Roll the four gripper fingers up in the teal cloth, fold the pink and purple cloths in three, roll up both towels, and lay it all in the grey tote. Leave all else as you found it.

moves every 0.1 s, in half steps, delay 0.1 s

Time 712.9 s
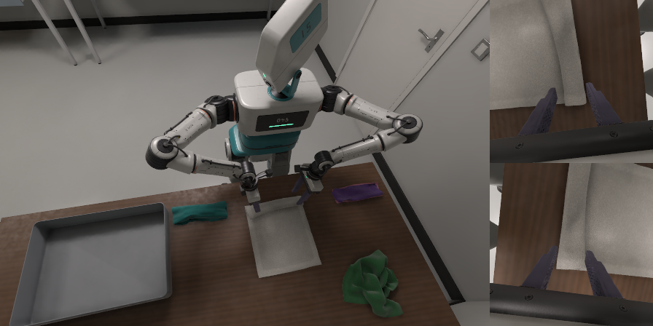C560 R528760344523597490520486403056e445663347 L576760355483597483480514597056e653662382

hold
hold
R499512506504500509492 L498512510500498492491e476494480
R497522512506502516485 L496524517501498486483e457496465
R498526510504502516500 L496530517503498486500
R499526506503502511500 L497530512502498490482
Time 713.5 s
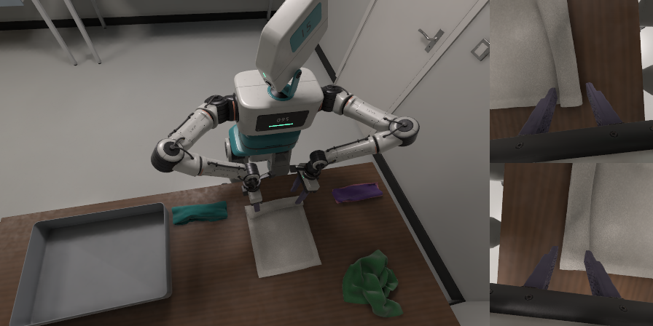C560 R528764346515599493520490403042e452662343 L575765357490598484480514597048e647662376

R500528502 L500530506
R500530500500500502500 L500532500499500498500
R500528498 L500528498
R500522498 L500520498
R500512498 L500512500
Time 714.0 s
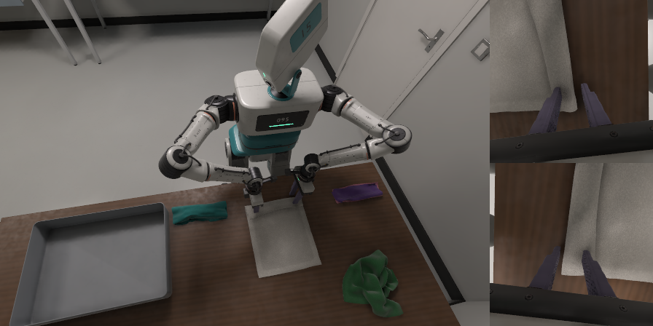C560 R528771346512599494520492402041e456667341 L575772358493598483480515597038e644667373

R500504498500500500493 L500506500500500500494
R500500500498500500500 L502504500500500500500
R500500500498500500488 L500504500498500500490
R500502500498500500500 L500504500496500499500
R500502500498500500494 L500502502496500499495
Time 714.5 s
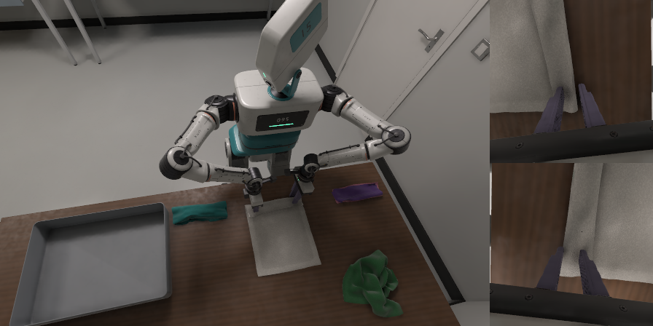C560 R528772346512599492520490403029e456667341 L575772357494598481480518596028e643667372

R500500500496500499500 L500502502496500501500
R500500500496500499495 L501504504494500500495
R500500500494500499500e502494500 L501504504492500498500
R500500500494500499494 L501504504493500496493
R500500500494500499500 L501504502490500498500e487504493
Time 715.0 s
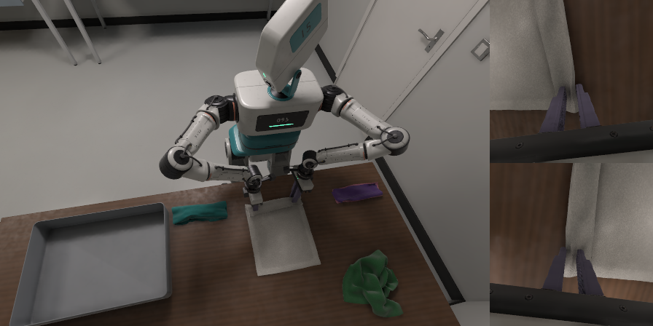C560 R528772346513598488520485403014e456666341 L575772357495596473480525595013e642668372

R500502498494500499494 L501502502490500498494
R500502500494500499500 L500502502492500498500
R500500500496500499495 L500502500494500499500
L500502500496500499500
R499500498498500501500 L500502500496500499500
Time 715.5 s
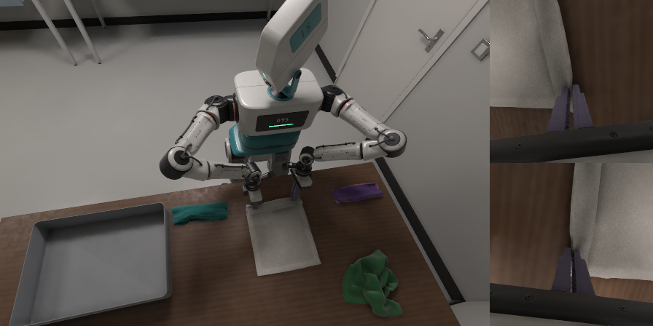C560 R528772346515598484520481404004e456667341 L575772358497594466481532593007e640669370

hold
hold
hold
R499496504502500500500 L502494500510500502500
R499490506506500501500 L501488502517500504500
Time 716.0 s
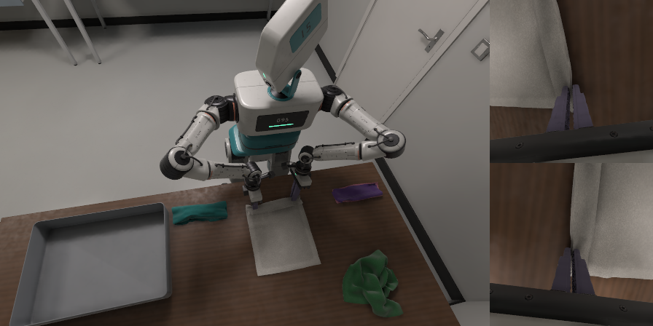C560 R528771346514598483520481404004e457667341 L575772358496595468481531593007e641669371

R499488506508500502500 L501486504521498505500
R499488506510500502500 L499486506522500503500
R499490506512500503500 L499488504522500503500
R499490504512500501500 L499488504523500506500
R499492504516498502500 L499490504523500506500
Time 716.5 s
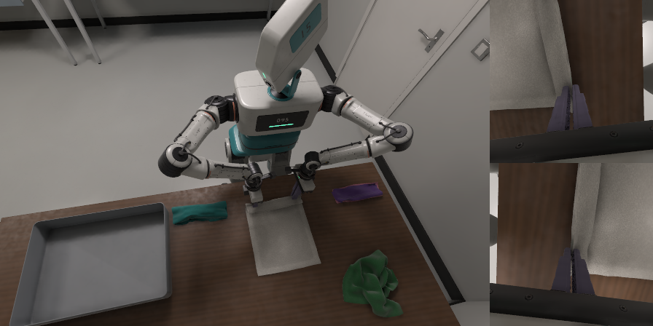C560 R528768348512599493520490403004e455664342 L575768359492599488480510597006e645664374

R499492504517498504500 L499490504524500504500
R499492504521500505500 L499492504526500504500
R499492504523500506500e505500497 L500492502525500506500
R501492504528500505500e507506496 L500492502525500506500
R499492504530500505500 L501492502526500504500
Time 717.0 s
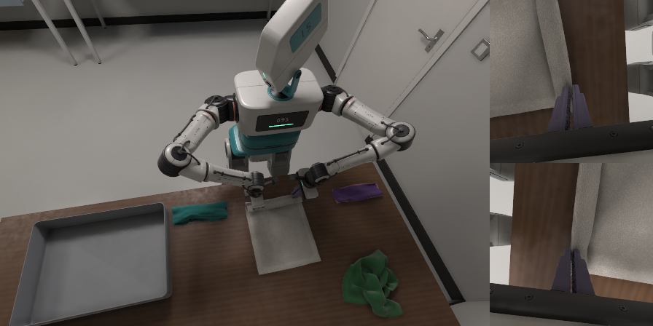C560 R528766349508599513521511403004e456664341 L574766360487598511480486597006e647666375

R499494504530500505500 L500494502528500505500
R499494504529500507500 L500494500528500505500e492520490
R500494502529500507500 L500496500526500504500
R500494502529502507500 L500496500526500504500
R500496502530502505500 L500498500527500507500
